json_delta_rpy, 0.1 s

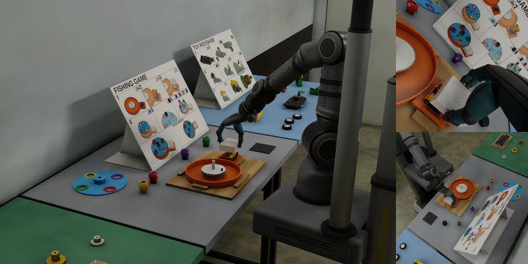R 407 -78 72, 0 -1 -100, 99 14 0, 49, tips 12 8 104, 20 70 105, 5 70 105. Base. Camera -455 1361 761, 53 -77 -36, -82 -57 0

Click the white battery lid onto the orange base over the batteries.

{"arm": {"grip": 0.43}}
